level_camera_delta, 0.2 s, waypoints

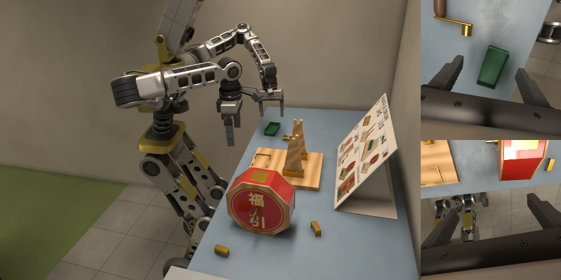R 23 506 934, 0 100 0, -23 0 -97, 110. L 218 692 1428, 4 99 -10, -94 7 34, 84. Base. Camera 808, -5 49 87, 99 11 0

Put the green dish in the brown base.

R500500500 L508527535510509503500 B500500500
